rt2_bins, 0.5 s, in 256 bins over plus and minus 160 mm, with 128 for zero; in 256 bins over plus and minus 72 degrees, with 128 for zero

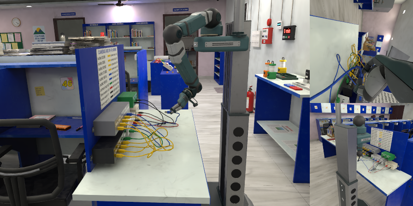R 306 235 149, 80 10 -59, -3 99 13, 4, tips 18 33 106, 18 58 108, 7 45 62. Base. Camera 282 1582 546, 7 -97 -24, -100 -7 -3

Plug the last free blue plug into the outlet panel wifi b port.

0 128 128 128 128 128 128 255 128 128 128 128 128 128 128 128 128 166 128 128
